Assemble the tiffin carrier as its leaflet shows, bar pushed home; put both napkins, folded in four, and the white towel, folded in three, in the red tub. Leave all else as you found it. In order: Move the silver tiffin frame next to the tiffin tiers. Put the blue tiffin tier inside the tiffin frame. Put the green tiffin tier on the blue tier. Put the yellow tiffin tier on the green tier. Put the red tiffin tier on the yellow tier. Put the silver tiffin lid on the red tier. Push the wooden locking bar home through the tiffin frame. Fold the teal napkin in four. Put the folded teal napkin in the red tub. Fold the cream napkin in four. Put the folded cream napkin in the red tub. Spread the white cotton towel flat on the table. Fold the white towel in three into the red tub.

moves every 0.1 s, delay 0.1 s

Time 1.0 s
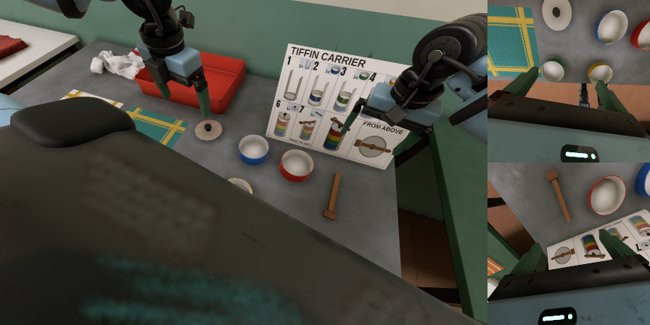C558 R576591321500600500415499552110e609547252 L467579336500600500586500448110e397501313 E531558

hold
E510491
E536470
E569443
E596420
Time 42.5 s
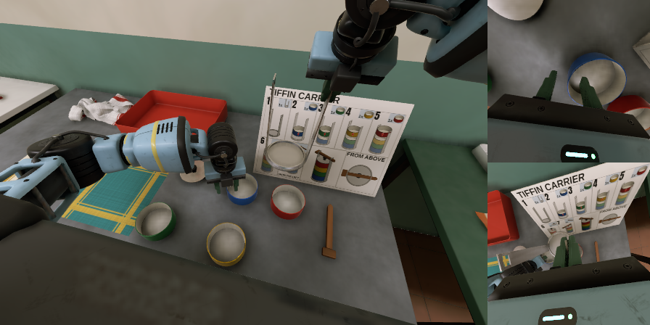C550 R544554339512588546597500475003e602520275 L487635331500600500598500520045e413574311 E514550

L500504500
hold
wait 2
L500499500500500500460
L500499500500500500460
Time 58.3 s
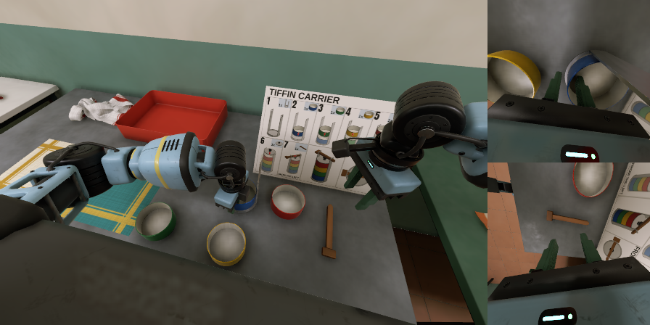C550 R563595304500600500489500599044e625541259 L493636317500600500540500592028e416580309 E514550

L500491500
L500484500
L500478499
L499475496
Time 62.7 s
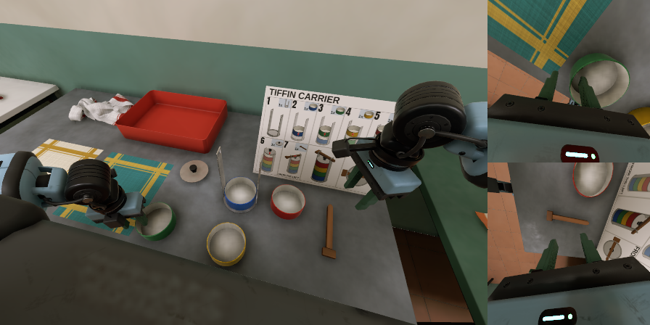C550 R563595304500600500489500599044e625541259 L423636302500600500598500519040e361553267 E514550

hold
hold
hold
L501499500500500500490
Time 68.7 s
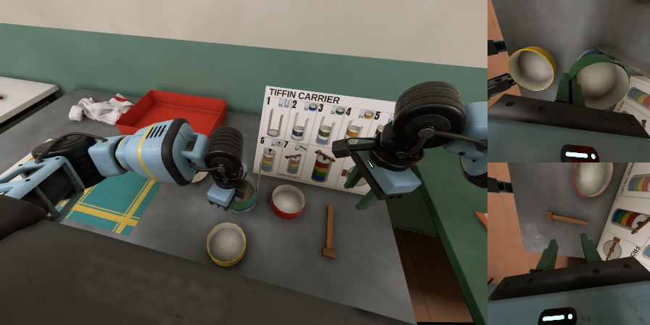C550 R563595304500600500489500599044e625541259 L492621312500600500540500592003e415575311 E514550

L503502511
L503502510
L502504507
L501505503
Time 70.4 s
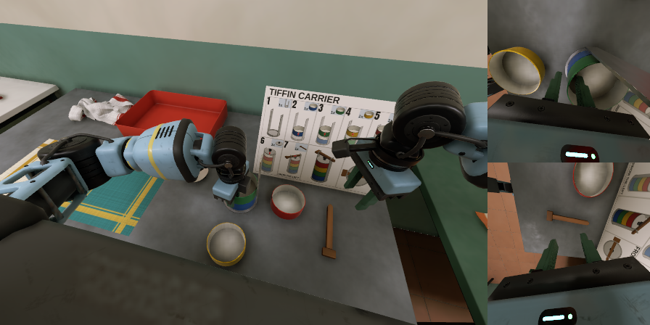C550 R563595304500600500489500599044e625541259 L493626317500600500540500592028e417576311 E514550

hold
L500496500
L500491500
L500484500
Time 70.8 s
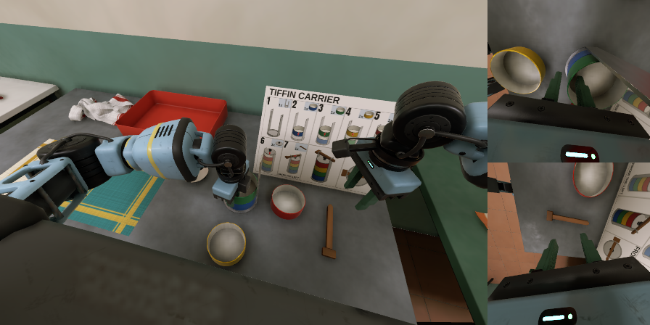C550 R563595304500600500489500599044e625541259 L493624317500600500540500592028e417575311 E514550

L500479499500500500503
L498477493
L496479484500500500505
L493487472e495489502
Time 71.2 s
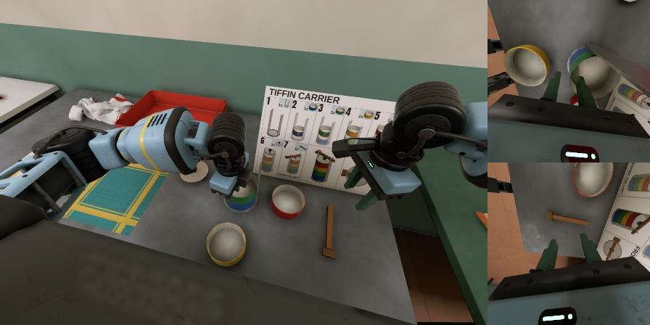C550 R563595304500600500489500599044e625541259 L492616315500600500540500592036e416572312 E514550

L491498461500500501504e493489502
L490506457
L490510458
L490515461
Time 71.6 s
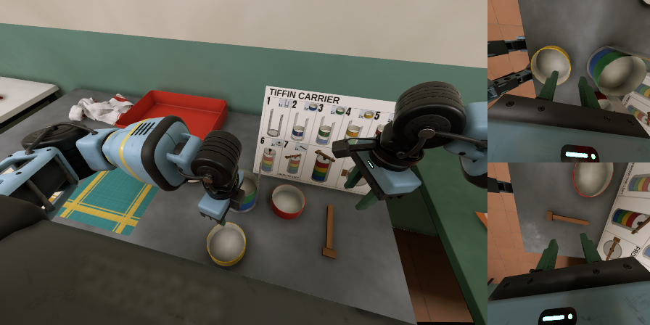C550 R563595304500600500489500599044e625541259 L489615299499600501540500592040e414569313 E514550

L491518464
L493520465
L494522468
L495524476
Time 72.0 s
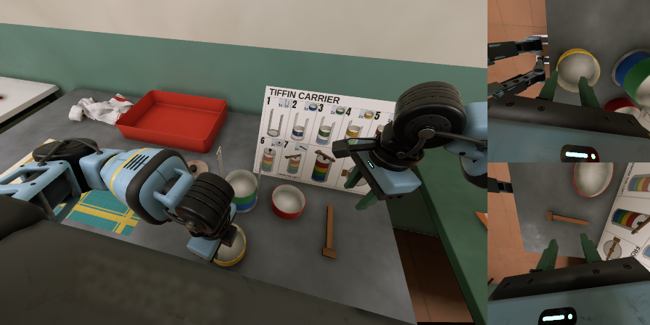C550 R563595304500600500489500599044e625541259 L485623283499600500540500592040e414576310 E514550

L497524485
L498523493
L499521499
L500515501
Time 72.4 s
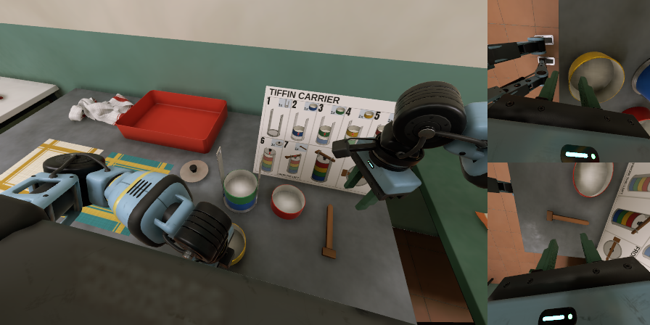C550 R563595304500600500489500599044e625541259 L484634277499600500540500592040e413584306 E514550

L500509501
L500504500
hold
hold
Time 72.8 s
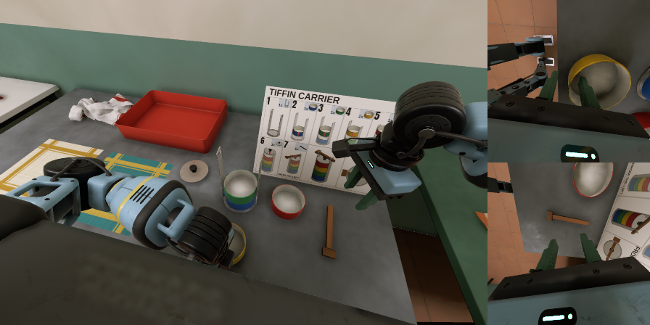C550 R563595304500600500489500599044e625541259 L484637278499600500540500592040e413585305 E514550

L500500500500500499490
L500500501500500499475
hold
L500500502
L499500502500500500485
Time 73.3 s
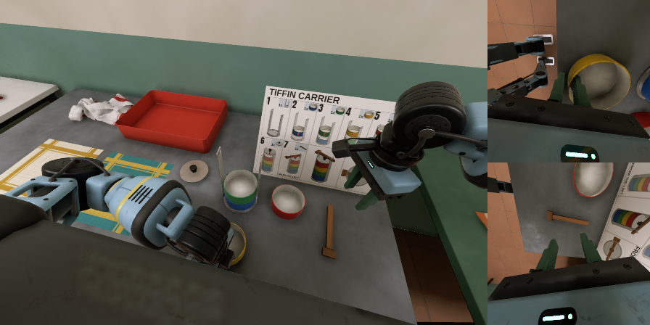C550 R563595304500600500489500599044e625541259 L484637278500600500540500592015e412585305 E514550

hold
L500500500
hold
hold
hold
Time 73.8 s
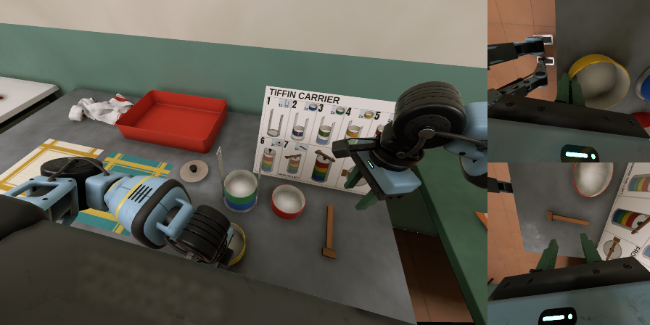C550 R563595304500600500489500599044e625541259 L484637278500600500540500592003e412585305 E514550

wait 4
L500496500
L500492501
L501485502
L501479503
L501474506
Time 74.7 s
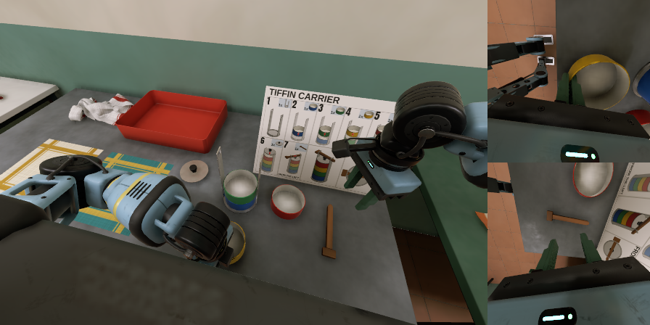C550 R563595304500600500489500599044e625541259 L484632279500600500540500592003e412582307 E514550

L502472509e504482510
L503472512
L503472513
L502472514e502478509
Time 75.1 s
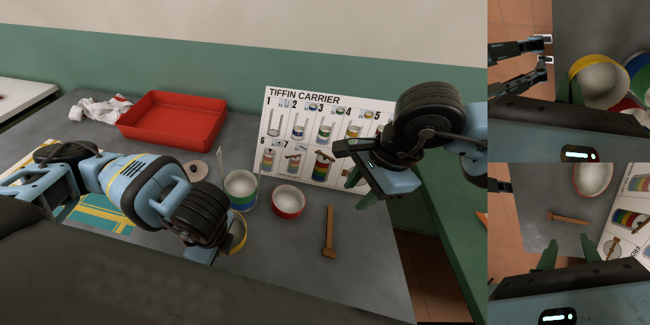C550 R563595304500600500489500599044e625541259 L485622282500600500540500592003e413577310 E514550

L503474516e501470511
L504482520e499474507
L505490524
L506496525
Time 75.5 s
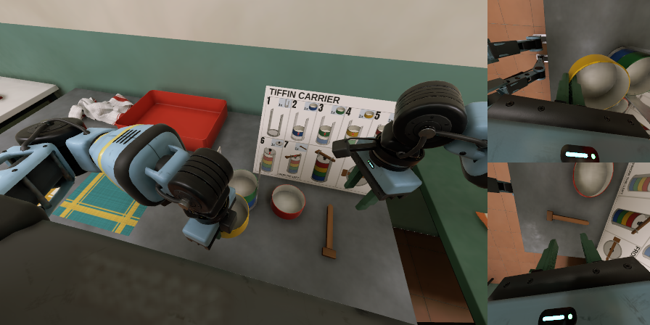C550 R563595304500600500489500599044e625541259 L486611291500600500540500591003e413565313 E514550

L506500525
L506500524
L506500522
L504500517
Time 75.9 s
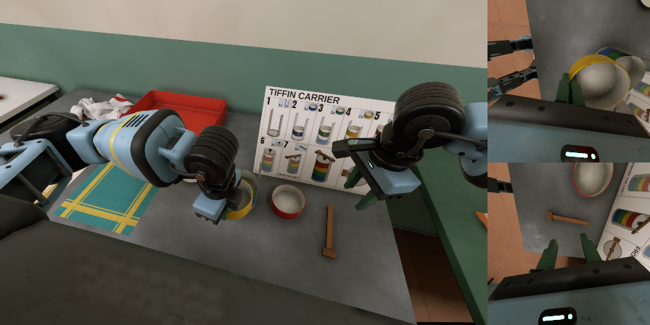C550 R563595304500600500489500599044e625541259 L488611300500600500540500592003e413564314 E514550

L502500511
hold
hold
hold
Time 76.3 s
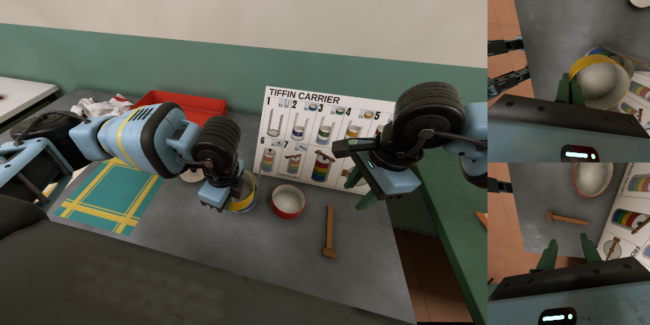C550 R563595304500600500489500599044e625541259 L490611305500600500540500592003e414564314 E514550

L501500502
L502500504
L503501507
L504501510
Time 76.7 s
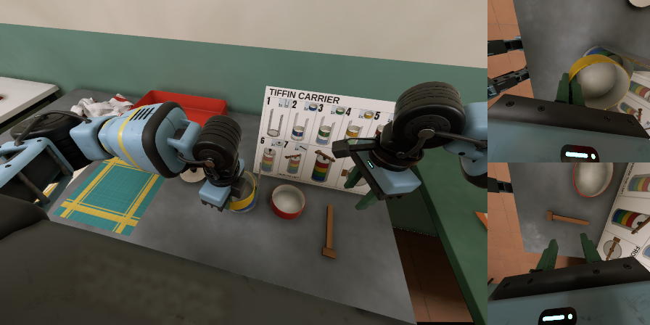C550 R563595304500600500489500599044e625541259 L490611306500600500540500591003e414564314 E514550

L504501512
L503500512
L503500512
L503500512
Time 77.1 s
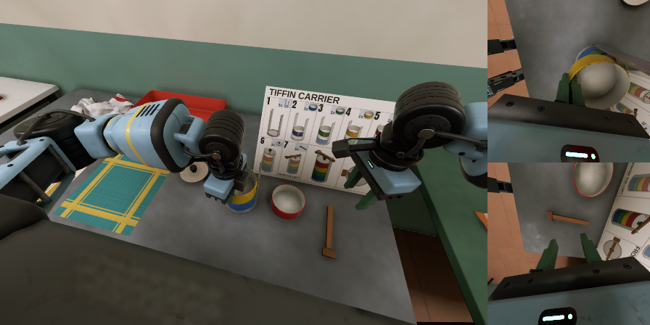C550 R563595304500600500489500599044e625541259 L492612311500600500540500592003e415564314 E514550

L503500512
L503501512
L503503509
L501505505
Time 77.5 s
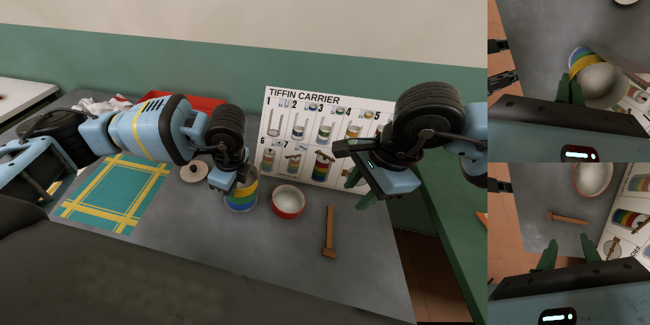C550 R563595304500600500489500599044e625541259 L493612316500600500540500592003e416564315 E514550

L500506502
L500506501
L500505500
L500505499
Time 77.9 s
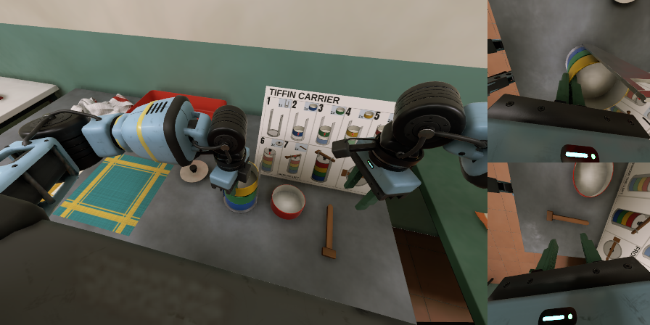C550 R563595304500600500489500599044e625541259 L493614317500600500540500592003e416565315 E514550

L500504500
L500503500
hold
hold
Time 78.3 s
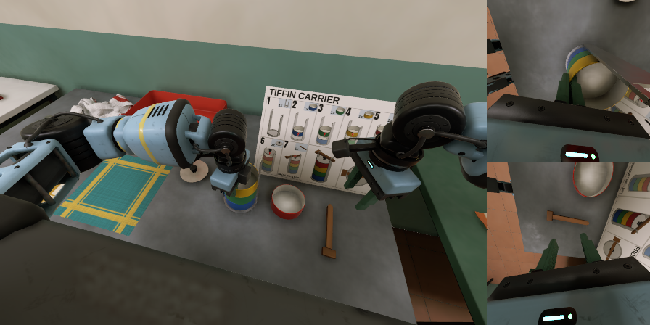C550 R563595304500600500489500599044e625541259 L493616317500600500540500592003e416565314 E514550

L500501500500500500525
L500500500
hold
hold
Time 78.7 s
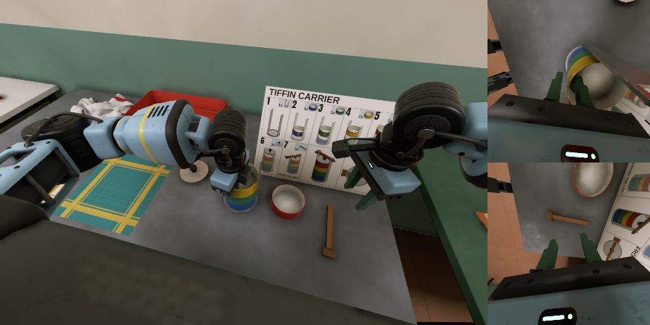C550 R563595304500600500489500599044e625541259 L493616317500600500540500592028e416565314 E514550

hold
R499501500 L500496500
R498504501 L500492499
R496507501 L500485499
R495509501 L500480499
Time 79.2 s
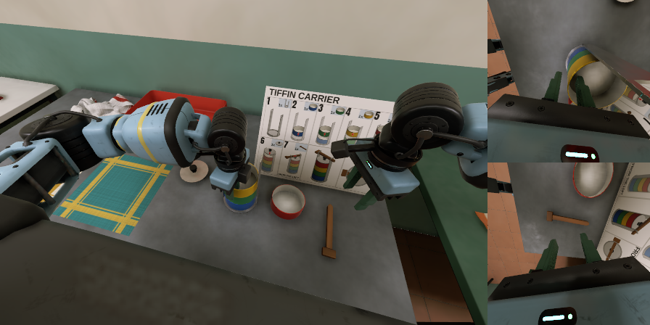C550 R563596305500600500489500599044e625542260 L493614317500600500540500592028e416564315 E514550

R494510501 L498477499
R494511501 L494477499500500500506
R494511501 L482483503
R493511502 L470490507499500500505
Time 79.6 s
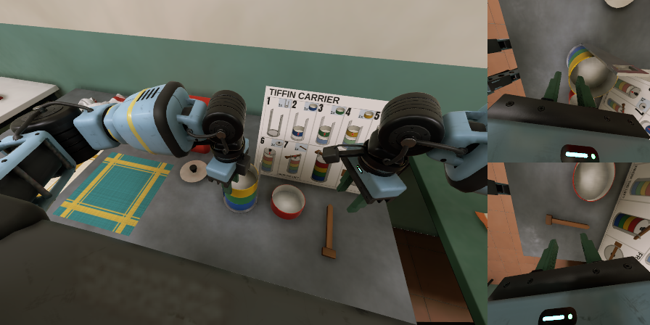C550 R560600305500600499489500599044e624543261 L492605317500600500540500592034e415560315 E514550

R493511502 L462496509
R492510502 L459500510500500500506
R492510502 L460502510e462494483
R492510502 L461502511500500500505
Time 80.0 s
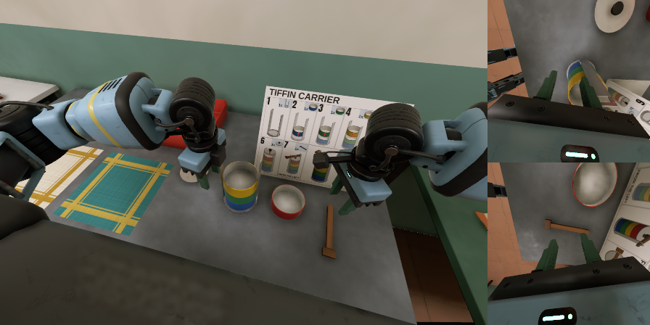C550 R557605306500600500489500599044e621546264 L475603321501600500540500592045e397557308 E514550

R489514502 L463505515
R484518504 L467510519
R480522505 L474516524
R477522506500499500497 L482519526
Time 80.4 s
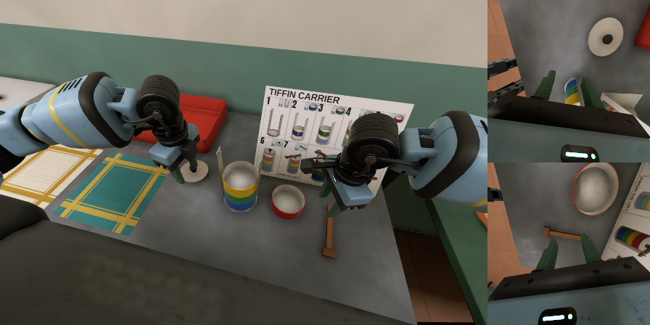C550 R552611307500600499489500599044e618549267 L461605326501600500540500591050e388557302 E514550

R477522505 L489522528
R478521505e481509514 L493524528
R479521505 L495524528
R482521504 L496523528
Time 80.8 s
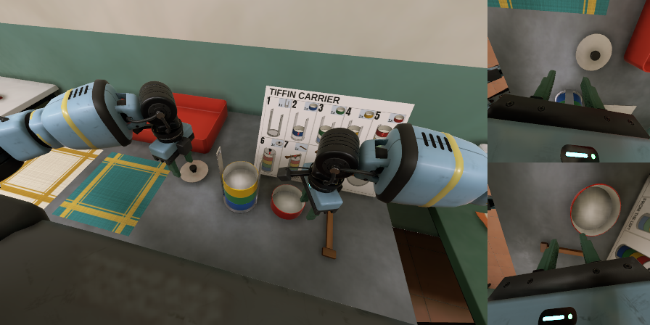C550 R541621309500600499489501599041e608555275 L455615339501600500540500592050e388560302 E514550

R488521502 L496523527
R495518502 L496521525
R499514501 L497516519
R499509500 L499510512
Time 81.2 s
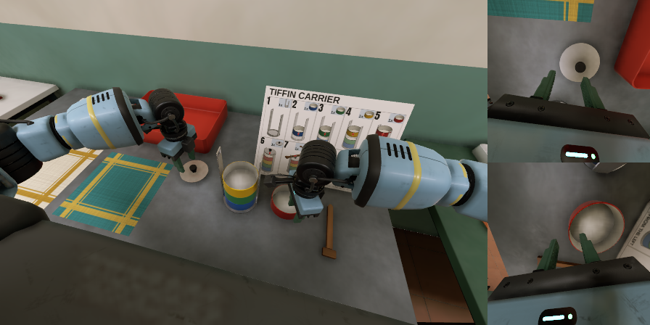C550 R537629310500600499489501599041e604559276 L453624350501600500540500592050e392563303 E514550

L499505505
hold
hold
hold
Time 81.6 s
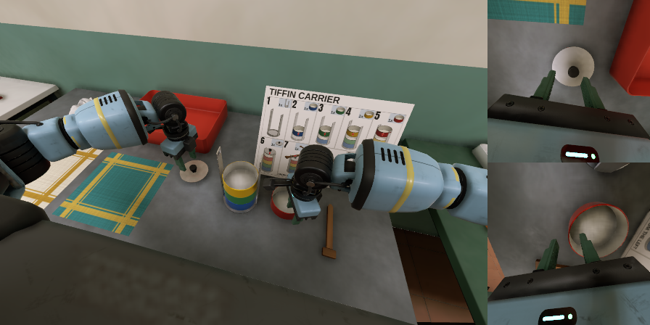C550 R537631310500600499489501599041e604560276 L453626353501600500540500592050e393564304 E514550

R500501500 L501502501
R500503500 L502506503
R500505500 L503511504500500501500
R500506500 L503515505
R500506500501501500500 L503516504
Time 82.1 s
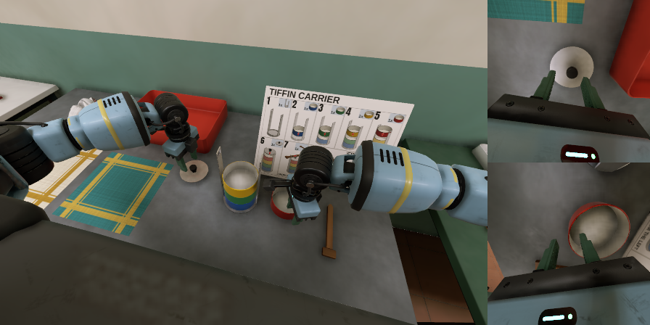C550 R537632310500600499489501599041e604561276 L454629354500600500540500592050e395565305 E514550

R500507501 L503516503
R500507501 L501516502
R499506500 L501515500
R499505500 L500511500
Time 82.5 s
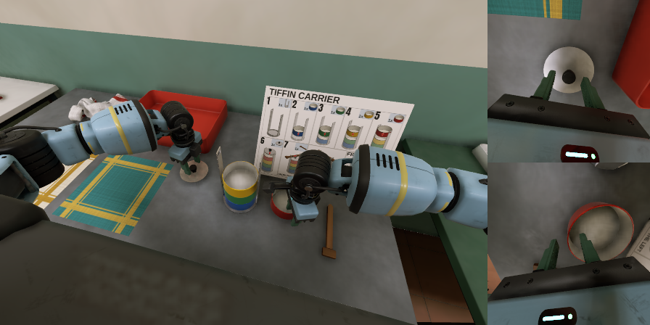C550 R537635311500600500490500599041e603563276 L455636355500600500540500592050e397568305 E514550

R500503500 L500506500
L500503500
L500501500
hold
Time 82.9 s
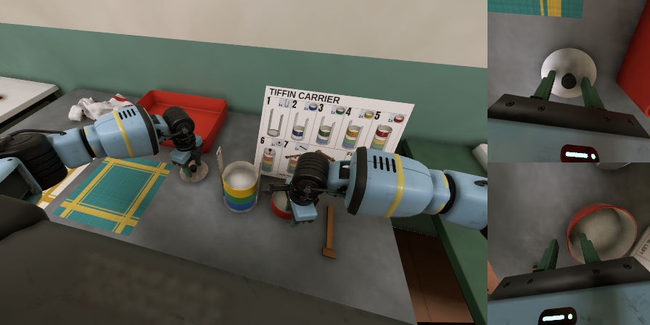C550 R537637311500600500490500599041e603563276 L455639355500600500540500592050e398570305 E514550

hold
R500500500500500500460 L500500500500500500460
L500500500500500500460
L500500500500500500460
L500500500500500500470
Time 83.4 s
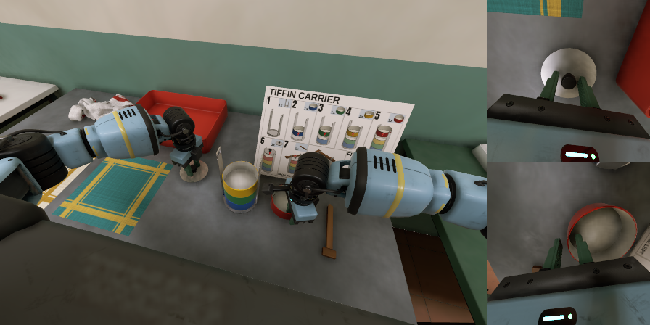C550 R537637311500600500490500599012e603563276 L455639355500600500540500592025e398570305 E514550

hold
hold
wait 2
R500496500 L500497500
R500491499 L500493500
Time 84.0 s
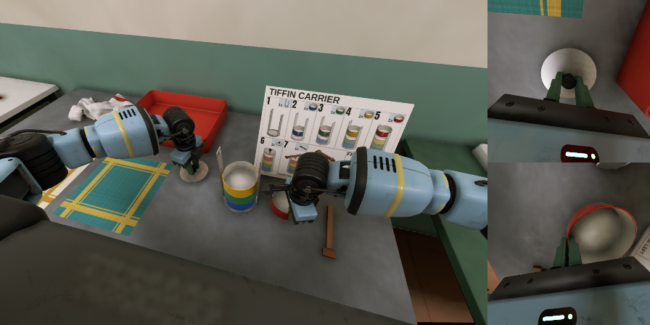C550 R537636310500600500490500599003e603563276 L455639355500600500540500592024e398570305 E514550

R499483498 L500487500
R498476497 L500482500
R497471494 L500479499
R495471489 L499479498e496488501
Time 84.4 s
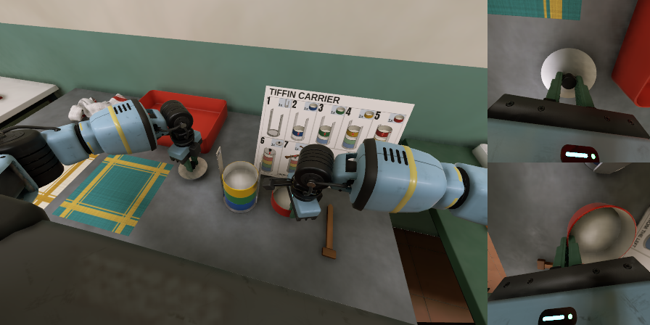C550 R536628310500600500490500599003e604560276 L455633355500600500540500592024e397568305 E514550

R491471484 L497479496
R488471479 L496479494
R486472476500500499500 L495482490
R485473475e494484505 L494482489
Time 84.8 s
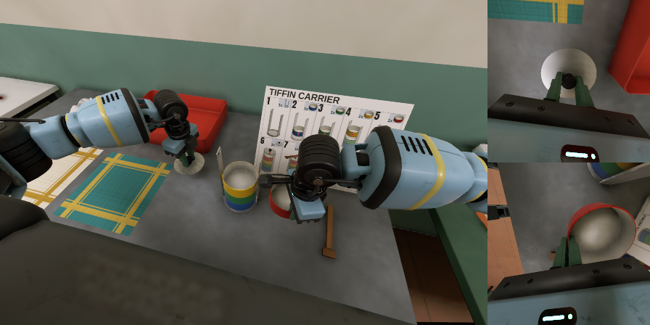C550 R532616302500600500490500599003e605554277 L454625353500600500540500592024e394563305 E514550

R482474477e490484507 L492484488
R478476481e485487510 L492485488
R471482488e476491514 L492485488
R465487494e469494516 L492484488
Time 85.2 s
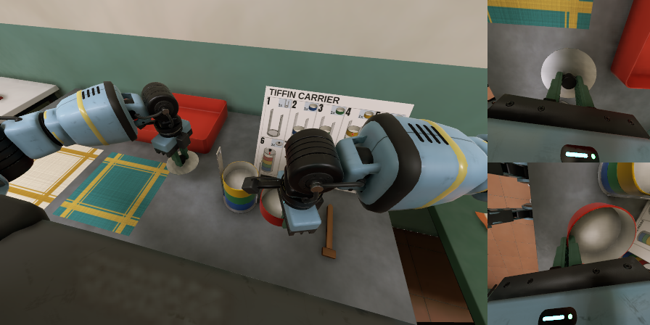C550 R523605293500600500489500599003e600548280 L450618348500600500540500592024e389560302 E514550

R462491500e465496515 L493483488
R461495503e463497514 L493484487
R461496506 L493484488
R464496508 L492485488
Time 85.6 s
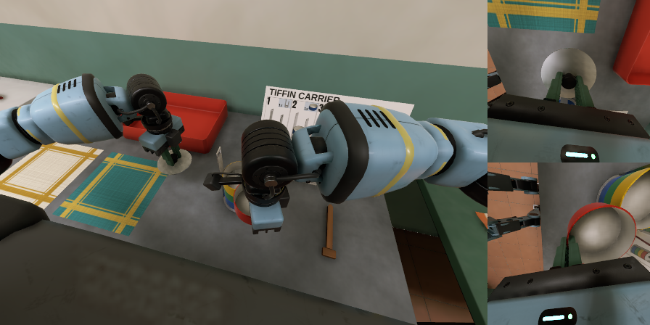C550 R507602292501600500489500599003e585546286 L447611342500600500540500592024e384557299 E514550

R472496512 L492484488
R482498515 L493485487
R490499517 L493485488
R495499517 L493485489
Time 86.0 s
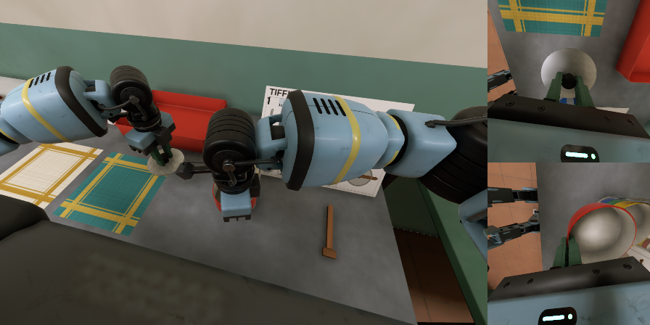C550 R496601298501600500490500599003e573545289 L444604337500600500540500591024e380555296 E514550

R497500513 L495489492
R499500508 L497493495
L499497498
R500499501 L500499499
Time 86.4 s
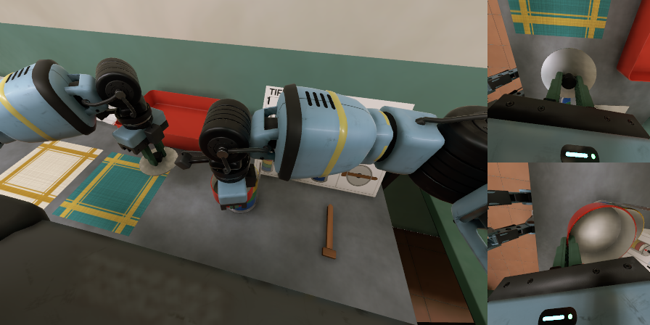C550 R495601303500600500489500599003e571545289 L442600334500600500540500592024e377553293 E514550

R500499501501500500500
hold
hold
R501500501
R502500503
